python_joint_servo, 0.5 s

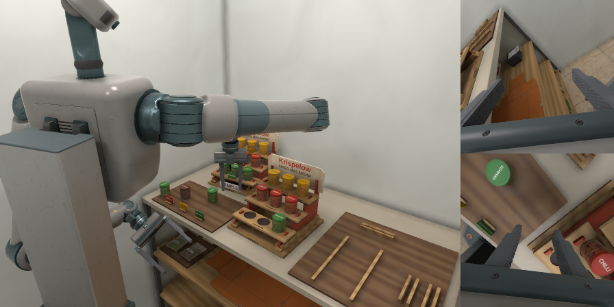R joints 82 41 -105 117 -105 75 60, 502 -185 1014, -1 -1 -100, 34 -94 0, 58. L joints -24 2 -16 113 -121 84 -122, 209 -79 869, -15 -88 -44, -78 38 -50, 128. Torso joints 911. Base. Camera -537 -611 1629, 85 35 -38, 37 -93 -2
right.servo_j([1.431, 0.707, -1.837, 2.047, -1.831, 1.317, 1.046])
right.gripper.move(0.058)
left.servo_j([-0.421, 0.031, -0.285, 1.965, -2.114, 1.466, -2.136])
left.gripper.move(0.128)
torso.move(0.911)
base.move(0.000, 0.000, 0.000)

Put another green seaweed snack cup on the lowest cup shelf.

right.servo_j([1.427, 0.448, -1.836, 1.811, -1.785, 1.287, 0.679])
left.servo_j([-0.422, 0.031, -0.285, 1.968, -2.115, 1.467, -2.134])
